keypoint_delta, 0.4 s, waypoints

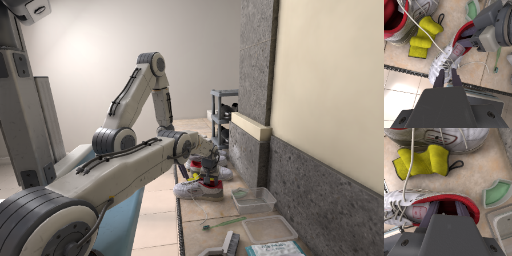R 76 544 821, 7 95 30, 95 3 -31, 39. L -48 473 829, 34 94 -4, 45 -20 -87, 17. Camera 579, -1 27 96, 100 3 0

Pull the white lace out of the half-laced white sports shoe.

R501506499494499503503500500 L500507496480507494521493503
